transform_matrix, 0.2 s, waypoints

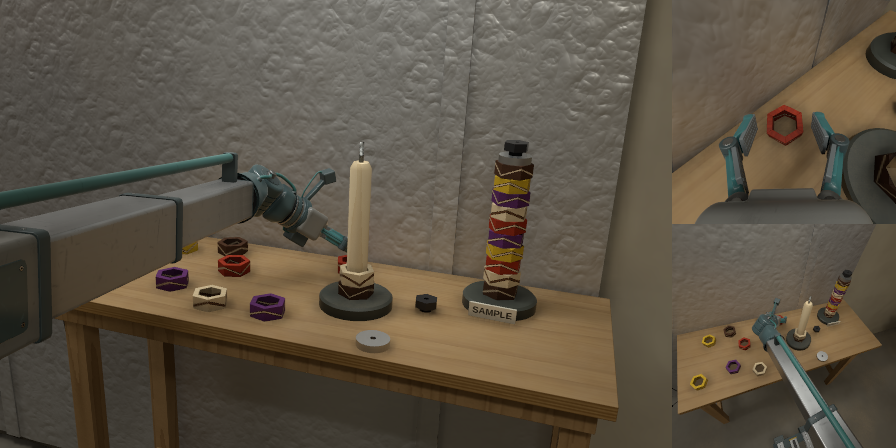R 1131 -24 59, 62 -53 -57, -65 -76 0, 70. Camera -42 -410 506, 90 31 -31, 34 -94 3
matrix: 0.436 -0.648 0.624 1.131 -0.370 -0.762 -0.532 -0.024 0.820 0.001 -0.572 0.059; gripper: 0.070

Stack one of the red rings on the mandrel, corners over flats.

matrix: 0.436 -0.648 0.624 1.142 -0.371 -0.761 -0.532 -0.034 0.820 0.001 -0.572 0.034
